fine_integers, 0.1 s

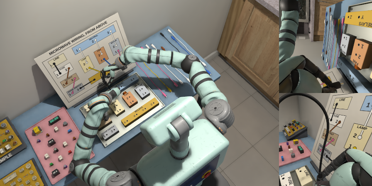R 574 23 143, -37 55 -74, 82 58 2, 2, tips 12 29 105, 13 49 106, 5 38 54. L 509 27 146, 63 -8 -77, 3 100 -8, 2, tips 14 -29 104, 13 -48 105, 6 -38 53. Base. Camera -120 222 1289, 42 -23 -88, -58 -81 -6
57407,2298,14290,-11256,-21907,-4550,161,1245,2941,10455,1310,4919,10615,538,3805,5357,50942,2684,14599,62,24579,-1130,161,1392,-2874,10408,1334,-4809,10538,564,-3781,5313,0,0,0

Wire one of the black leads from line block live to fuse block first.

57402,2258,14299,-11248,-21901,-4568,0,1348,3724,10234,1440,4091,10370,537,3806,5371,50936,2646,14604,71,24580,-1102,43,1455,-3957,10032,1554,-3802,10205,562,-3786,5309,87,5162,-16
